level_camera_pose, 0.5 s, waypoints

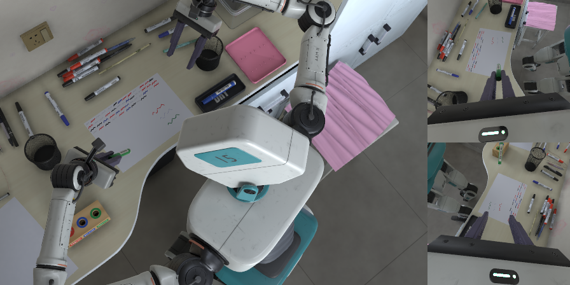R -2 1373 734, -31 84 -45, -82 0 57, 60. L -182 1381 423, 27 85 45, 87 -2 -49, 14. Base. Camera 2335, 7 94 32, 100 -7 0
R500843434469584455418500557060 L455845356527585545587498451014 B500500500

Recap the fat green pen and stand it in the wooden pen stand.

L441845328502600502591500458000
